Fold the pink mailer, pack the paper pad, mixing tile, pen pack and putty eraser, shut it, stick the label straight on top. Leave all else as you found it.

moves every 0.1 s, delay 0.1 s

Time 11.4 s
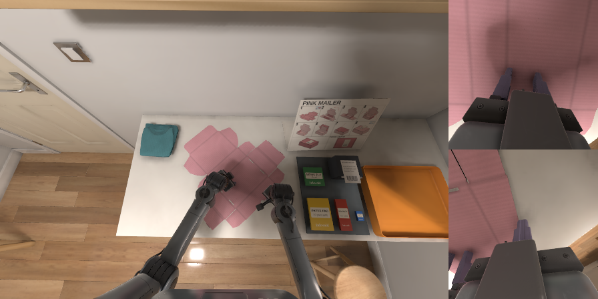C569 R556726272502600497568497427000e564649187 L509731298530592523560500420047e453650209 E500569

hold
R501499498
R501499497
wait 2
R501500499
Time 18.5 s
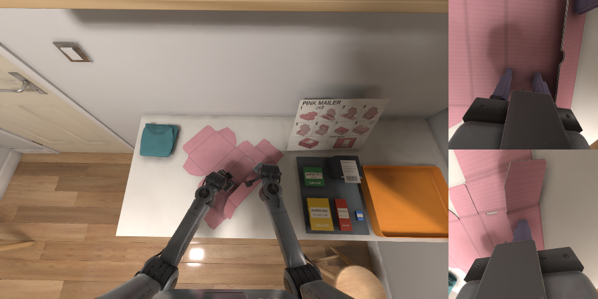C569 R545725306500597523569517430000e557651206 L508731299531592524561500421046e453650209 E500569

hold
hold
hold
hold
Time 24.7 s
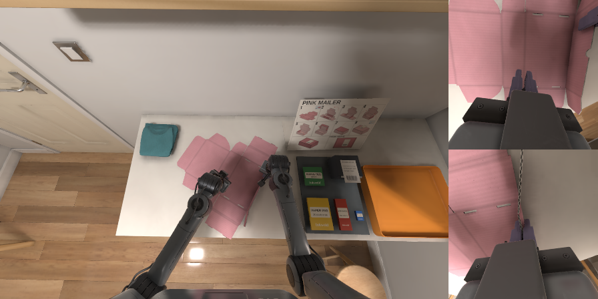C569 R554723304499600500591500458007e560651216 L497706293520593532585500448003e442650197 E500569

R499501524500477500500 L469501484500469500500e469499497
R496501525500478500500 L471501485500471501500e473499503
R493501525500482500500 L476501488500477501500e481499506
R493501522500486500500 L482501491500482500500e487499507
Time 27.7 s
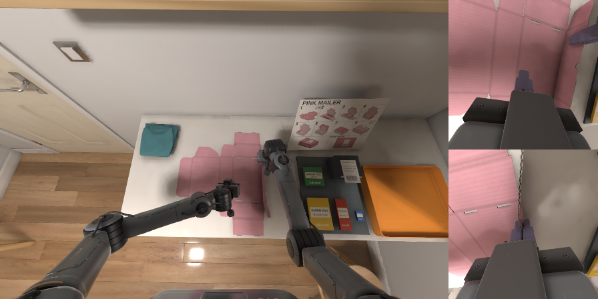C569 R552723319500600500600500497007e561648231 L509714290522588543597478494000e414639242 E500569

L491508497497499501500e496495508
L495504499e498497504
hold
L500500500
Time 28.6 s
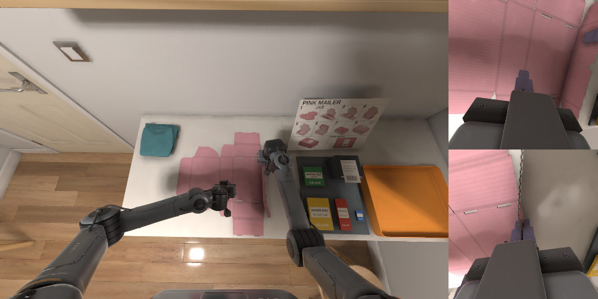C569 R552723319500600500600500497007e561648231 L506720289520589540598479497000e414639244 E500569

L499524500
L500518500
L499512499
L499510498e503500502
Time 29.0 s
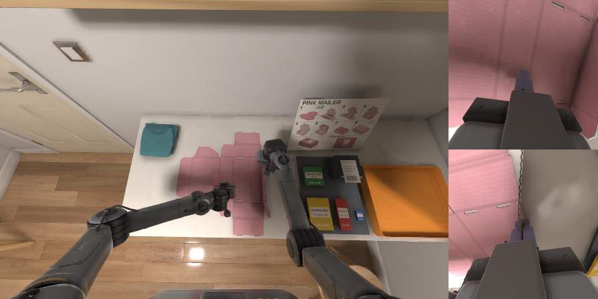C569 R552723319500600500600500497007e561648231 L506729289520589540598479497000e417640243 E500569

R500499500 L498510497
R498492500500500495500 L498508497
R496483500500500490500
R491473501500500484500
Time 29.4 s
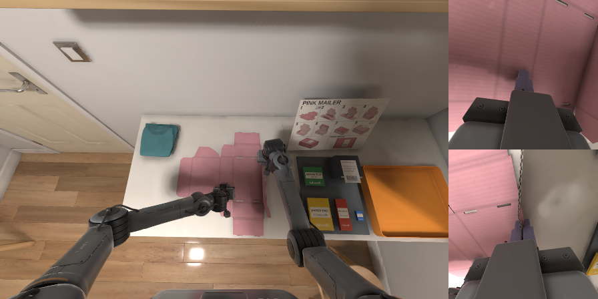C569 R551721319506600499600494497007e564648232 L506731289521589541598478497000e417639244 E500569

R485466501499499479500
R480465501499499477500 L498508497499500501500
R477467500499500478500
R477472500499500480500
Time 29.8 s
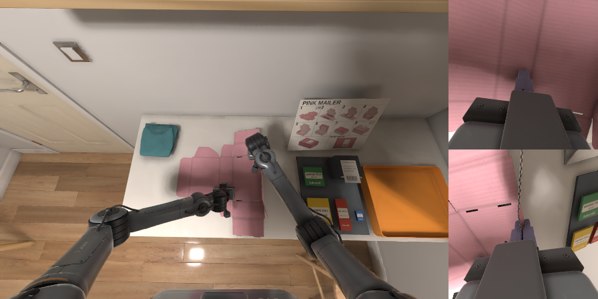C569 R544707319537593499593463497007e569642244 L505730289521589541598479497000e417639244 E500569

R480478500499500484500
R486486500499500490500
R492493500500500495500
R497497500500500498500 L499506498
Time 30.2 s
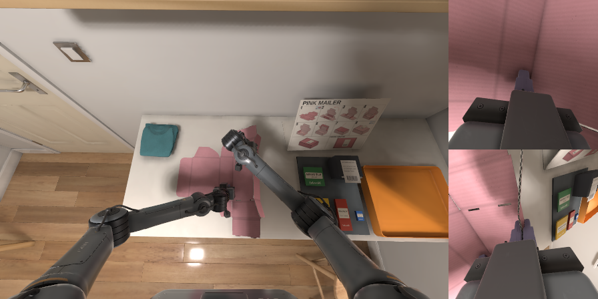C569 R537699319556583498583444498007e564638253 L506730289521589540598479497000e417640244 E500569

L499504498
L500499499
R501500500 L501492500
R506505499500500505500 L501475500
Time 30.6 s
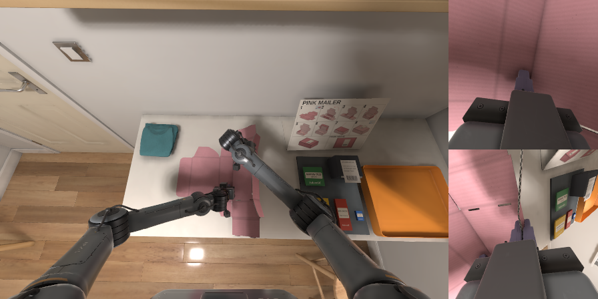C569 R537698320557582498582443498007e564638253 L505729289520589540598479497000e417639244 E500569

R512513499500500511500 L499460501e485494500
R520522499500500517500 L491452501e478493497
R523528499501500521500 L481450501e473495490
R523533499501500523500 L466459500498500500500e468495481
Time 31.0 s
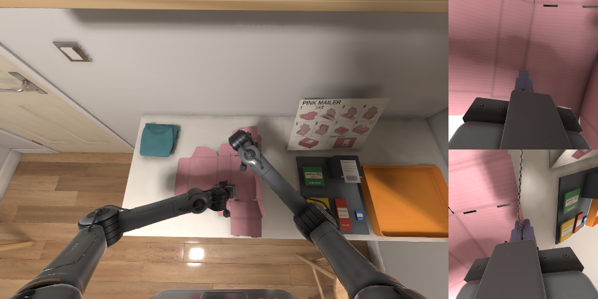C569 R543705319539592498592461498007e569644242 L503711289521589540598479497000e407637242 E500569

R520534499501500522500 L455468500497500499500e465492477
R514531499501500519500 L448475502497501499500e464488479
R509527499501500515500 L445480502497501500500e464483483
R504518499501500510500 L445482501496501500500e463478488
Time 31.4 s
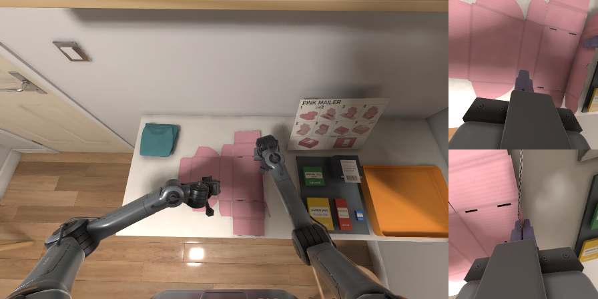C569 R551719319508600499600492497007e563648232 L483698289522591536597478497000e391632233 E500569

R502510500501500506522 L444482501496500499500e462472490
R501505500 L443486502497500499500
R500499500500500501500 L443493501496501499500
R500482500 L444505501494502499500
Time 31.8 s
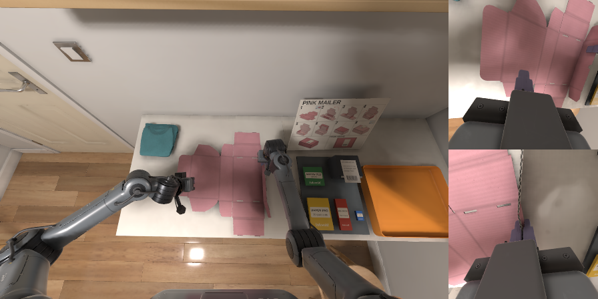C569 R552723319499600500600501497018e561648231 L459691289524592532597476497000e375618227 E500569

R500465498500500500540 L447516502493502499500
R500458487 L452524502493501499500
R500461472 L457527502494501499500
R499476455 L465524500495502499500
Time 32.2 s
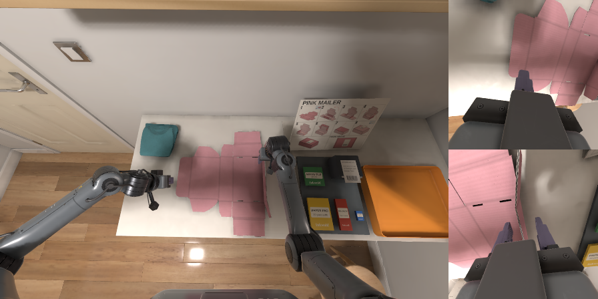C569 R552708315499600500600501497064e560650222 L436699290526594521597474497000e368610223 E500569

R499490445 L473518500496501499500
R498496441 L485510500
R498498441
R499498441500501500500e503493443
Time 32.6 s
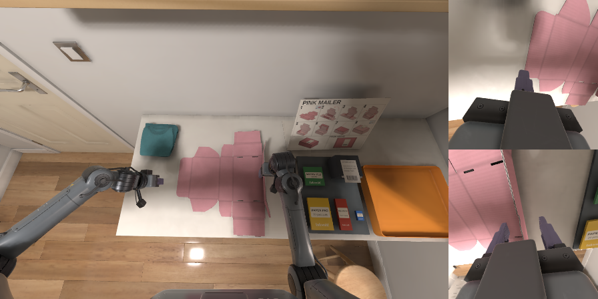C569 R551703291499600500600501497065e562651198 L426705290528595517596472497000e368609223 E500569

R498498442e504489443
R497499442
R494501443
R483507448
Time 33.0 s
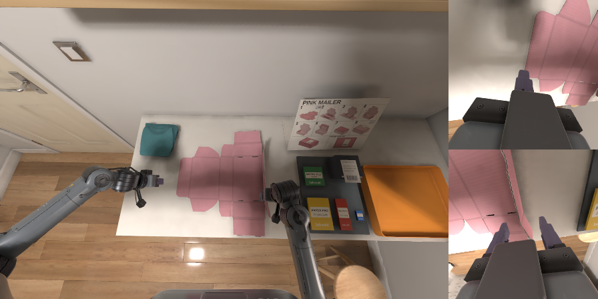C569 R550702265499600501600501496065e566644173 L427705290527595517596473497000e367609223 E500569

R471513455
R463519462
R462525467
R470535475
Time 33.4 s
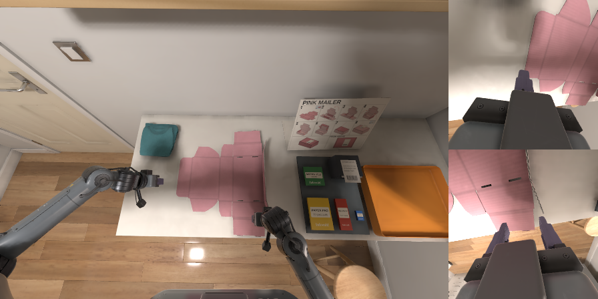C569 R537709246500600500600500496065e588639172 L427705290527595517596473497000e367609223 E500569

R480543484
R490543493
R496537499
R499525501
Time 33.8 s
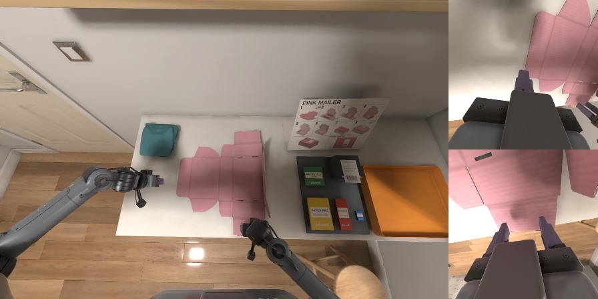C569 R530726240500600500600500496065e590641180 L427705290527595517596473497000e368609223 E500569

R500514500
R502511498
R503513497
R504513497
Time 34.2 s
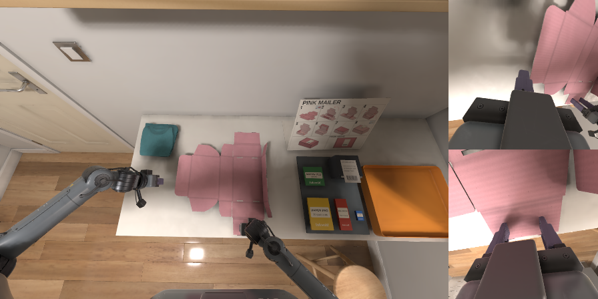C569 R530732240500600500600500496065e589642180 L427705290527595517596473497000e368609223 E500569

R504513497
hold
hold
L504510499499501498500
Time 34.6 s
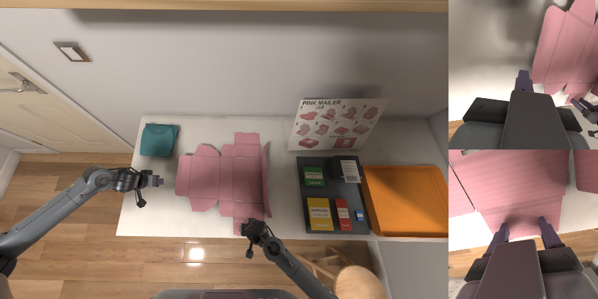C569 R530732240500600500600500496065e589642180 L427705290527595517596473497000e368610223 E500569

L508521499498501495500
L512531498498500493500
L513536498497500492500
L513535498497500492500
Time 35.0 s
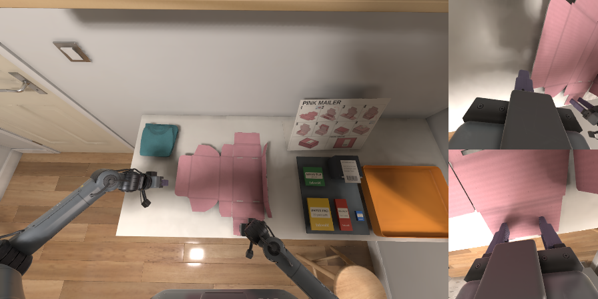C569 R530732240500600500600500496065e589642180 L431718290537592513593463498000e373618224 E500569

L512528498498501493500
L512516498e509508505
L513502499500500498500
L512486499500499496500
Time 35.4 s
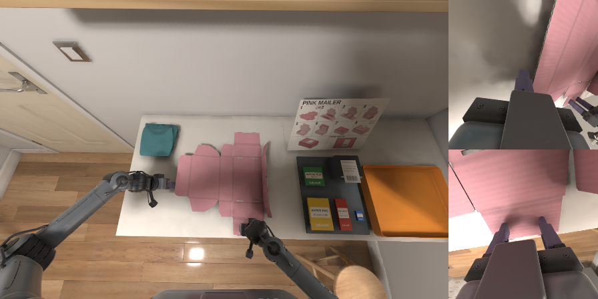C569 R530732240500600500600500496065e589642180 L437725290544589511590456497000e378622226 E500569

L510473498500499492500
L512467499502499486500
L516466498504498483500
L521460498504497483500
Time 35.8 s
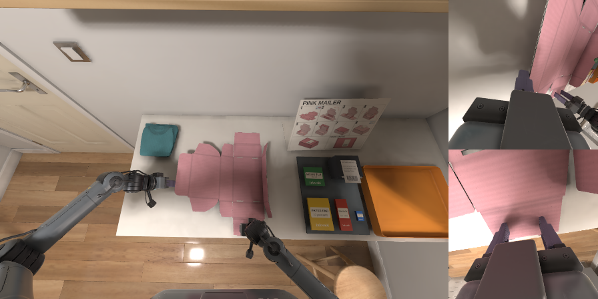C569 R530732240500600500600500496065e589642180 L442712290559579515580441498000e373618221 E500569

L525455498503497483500
L528455499502497483500
L531457498502497484500
L535460498502497485500
